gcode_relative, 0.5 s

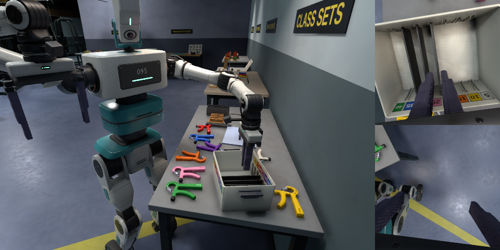R 291 -369 386, 0 0 -100, 0 -100 0, 128. L 568 164 123, 0 0 -100, -72 69 0, 15. Base. Camera 889 -494 606, -64 65 -40, 72 70 -1

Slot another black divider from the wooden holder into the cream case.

T2 G91 G1 X-55.0 Y59.6 Z23.9 A0.0 B-0.1 C-1.5 S19.8
